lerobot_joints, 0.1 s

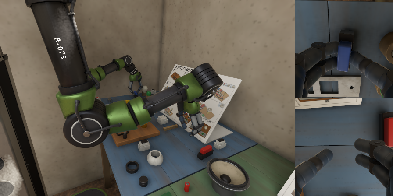R joints 15 1 111 44 -107 87, 491 -248 900, 20 0 -98, -2 -100 0, 29, tips 0 -23 145, 12 22 146, -12 23 147. L joints 18 7 98 19 -69 152, 556 341 858, 0 0 -100, 99 -16 0, 9, tips 0 14 144, 12 -13 146, -12 -13 146. Torso joints 657. Base. Camera 73 -599 1226, 49 79 -36, 85 -52 3
{"right_j1.pos": 15.0, "right_j2.pos": 1.2, "right_j3.pos": 111.2, "right_j4.pos": 43.6, "right_j5.pos": -107.1, "right_j6.pos": 87.2, "right_grip.pos": 23, "right_thumb_x.pos": 0.0, "right_thumb_y.pos": -23.5, "right_thumb_z.pos": 145.4, "right_index_x.pos": 11.5, "right_index_y.pos": 22.2, "right_index_z.pos": 146.5, "right_middle_x.pos": -11.5, "right_middle_y.pos": 22.6, "right_middle_z.pos": 146.8, "left_j1.pos": 18.1, "left_j2.pos": 7.2, "left_j3.pos": 97.5, "left_j4.pos": 18.6, "left_j5.pos": -68.9, "left_j6.pos": 151.8, "left_grip.pos": 7, "left_thumb_x.pos": 0.0, "left_thumb_y.pos": 13.8, "left_thumb_z.pos": 143.6, "left_index_x.pos": 11.5, "left_index_y.pos": -12.7, "left_index_z.pos": 146.4, "left_middle_x.pos": -11.5, "left_middle_y.pos": -12.7, "left_middle_z.pos": 146.3, "t1.pos": 656.8, "forward.pos": 0.0, "left.pos": 0.0, "turn_left.pos": 0.0}

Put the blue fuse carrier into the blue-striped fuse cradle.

{"right_j1.pos": 23.0, "right_j2.pos": 4.4, "right_j3.pos": 106.0, "right_j4.pos": 44.4, "right_j5.pos": -109.8, "right_j6.pos": 78.3, "right_grip.pos": 23, "right_thumb_x.pos": 0.0, "right_thumb_y.pos": -23.2, "right_thumb_z.pos": 145.4, "right_index_x.pos": 11.5, "right_index_y.pos": 22.3, "right_index_z.pos": 146.4, "right_middle_x.pos": -11.5, "right_middle_y.pos": 22.9, "right_middle_z.pos": 146.8, "left_j1.pos": 18.1, "left_j2.pos": 7.2, "left_j3.pos": 97.6, "left_j4.pos": 18.5, "left_j5.pos": -68.9, "left_j6.pos": 151.9, "left_grip.pos": 0, "left_thumb_x.pos": 0.0, "left_thumb_y.pos": -12.3, "left_thumb_z.pos": 129.7, "left_index_x.pos": 11.5, "left_index_y.pos": 10.3, "left_index_z.pos": 135.3, "left_middle_x.pos": -11.5, "left_middle_y.pos": 10.0, "left_middle_z.pos": 135.3, "t1.pos": 656.8, "forward.pos": 0.2, "left.pos": -0.1, "turn_left.pos": 0.0}
